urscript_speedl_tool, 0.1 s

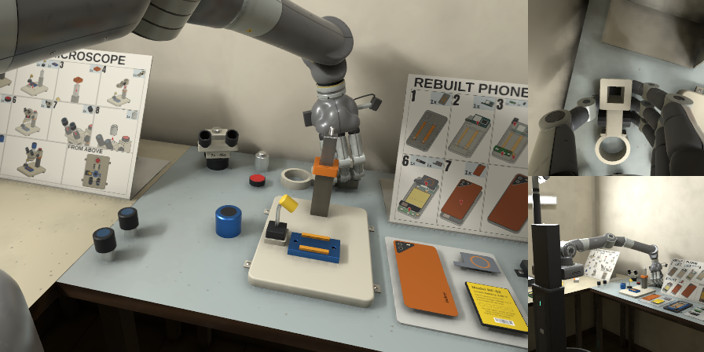R 197 365 734, 25 97 0, 3 -1 -100, 40, tips 0 -34 175, 30 29 178, 0 29 178, -30 34 178. Base. Camera 407, 3 47 88, 100 -5 0

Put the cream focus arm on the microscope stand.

speedl(in_tool([0.002, 0.000, -0.144, 0.00, 0.00, 0.00]), a=5)
rq_move(213)
set_thumb([0.000, 0.000, 0.000])
set_index([0.000, 0.000, 0.000])
set_middle([0.000, 0.000, 0.000])
set_ring([0.000, 0.000, 0.000])
set_base([0.000, 0.000, 0.00])
